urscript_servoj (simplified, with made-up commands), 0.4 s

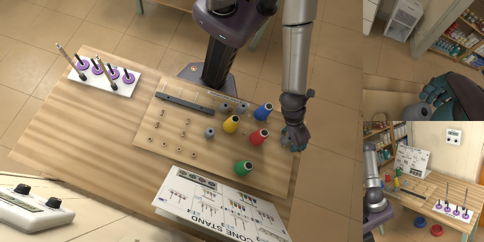R joints -65 52 -2 87 68 13 -81, 291 570 51, 0 0 -100, 14 99 0, 46, tips 15 16 124, 21 77 125, 4 77 125, -12 78 122, -27 81 110. Torso joints 754. Base. Camera 764 361 871, -27 -20 -94, -65 76 2
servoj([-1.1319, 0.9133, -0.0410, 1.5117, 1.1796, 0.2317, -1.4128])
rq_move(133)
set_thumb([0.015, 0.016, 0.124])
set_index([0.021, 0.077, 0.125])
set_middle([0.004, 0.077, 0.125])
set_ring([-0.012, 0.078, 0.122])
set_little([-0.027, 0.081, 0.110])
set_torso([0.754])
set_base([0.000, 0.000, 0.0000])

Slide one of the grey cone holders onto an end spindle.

servoj([-1.1187, 0.9420, -0.0248, 1.5037, 1.2438, 0.2188, -1.4878])
rq_move(170)
set_thumb([0.015, 0.023, 0.124])
set_index([0.021, 0.069, 0.125])
set_middle([0.004, 0.069, 0.125])
set_ring([-0.012, 0.070, 0.122])
set_little([-0.027, 0.077, 0.110])
set_torso([0.755])
set_base([0.000, 0.000, 0.0003])
